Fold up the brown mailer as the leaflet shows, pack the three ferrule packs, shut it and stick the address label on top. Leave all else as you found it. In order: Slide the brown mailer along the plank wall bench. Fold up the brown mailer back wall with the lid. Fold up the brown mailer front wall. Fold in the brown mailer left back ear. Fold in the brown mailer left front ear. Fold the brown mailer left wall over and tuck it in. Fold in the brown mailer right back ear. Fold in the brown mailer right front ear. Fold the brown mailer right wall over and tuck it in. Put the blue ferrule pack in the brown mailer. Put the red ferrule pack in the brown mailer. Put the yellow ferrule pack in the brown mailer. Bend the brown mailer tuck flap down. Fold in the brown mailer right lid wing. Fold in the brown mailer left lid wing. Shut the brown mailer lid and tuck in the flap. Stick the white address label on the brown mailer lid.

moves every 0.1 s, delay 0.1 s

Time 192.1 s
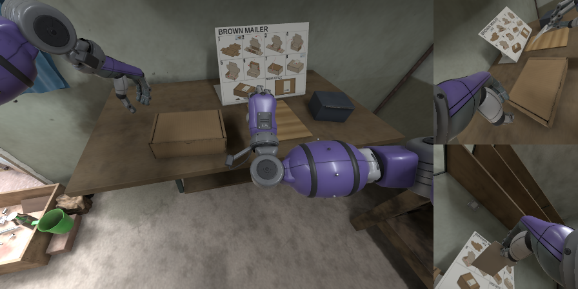C548 R519565352503528596499404528000t515542624i521553626m504554625r488549621e590560293 L444566348499600497454497411030t515476624i521431625m504431625r487430622e396531266

R446499491498497500500e456514519
R445499490498497500500e453513516
R446498490498497500500e453511513
R448500491497497500500e454509510
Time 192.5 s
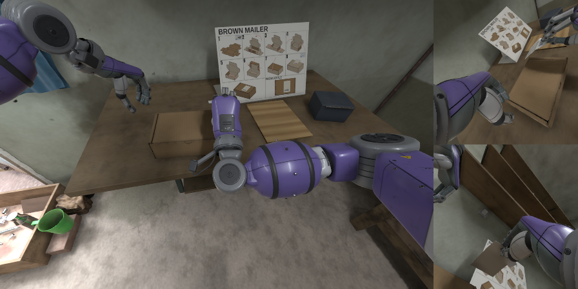C548 R499565349499530595498405530000t515542624i521553626m504554625r488549621e575564299 L444566348499600497454497411030t515476624i521431625m504431625r487430622e396531266

R459504496494497499500e464506506
R472507500491498499500e477503503
R487506501493499499500
R496502501497499500500
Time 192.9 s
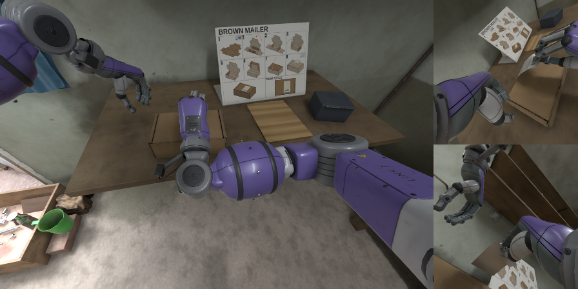C548 R481567346496538592496408538000t515542624i521553626m504554625r488549621e560567302 L444566348499600497454497411030t515476624i521431625m504431625r487430622e396531266

hold
hold
R500508499499501500500 L516505505499506501500
R500516498498501500500 L532510510498512502500
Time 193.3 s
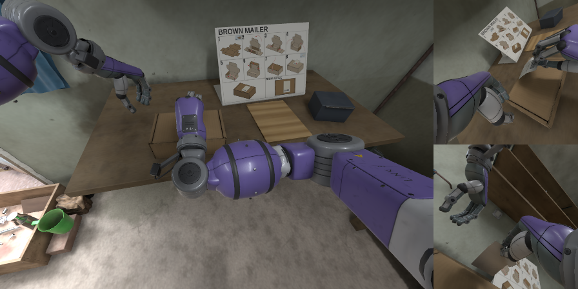C548 R480567347496541591495409540000t515542624i521553626m504554625r488549621e558568301 L444566349499600497453497412030t515476624i521431625m504431625r487430622e397531268

R501518498496501499500 L540512512498515502500
R501515497495500499500 L540512511498516502500e528502523
R500513495494500499500 L539512511498516502500
R500512494493500499500 L539511511498515502500
